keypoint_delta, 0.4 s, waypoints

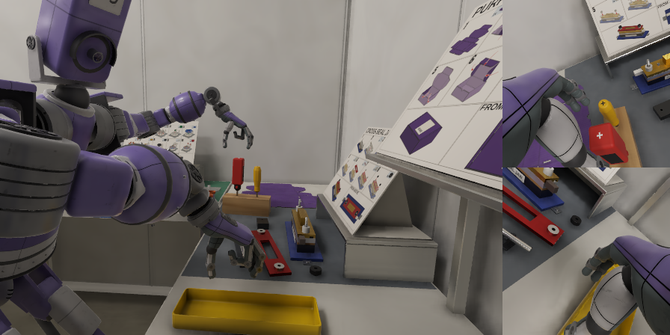R -32 313 586, -1 100 4, 98 0 21, 70, tips 15 4 124, 24 89 125, 6 89 126, -10 40 66. L -56 104 1211, -1 99 -14, -99 -3 -11, 79, tips 15 0 125, 24 -94 125, 6 -94 125, -10 -40 66. Base. Camera 382, 0 16 99, 100 -2 0

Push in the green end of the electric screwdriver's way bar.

R500500500495500499504500501t500500500i500500500m500500500r500500500 L472505523517491446513495499t500500500i500500500m500500500r500500500 B500500500
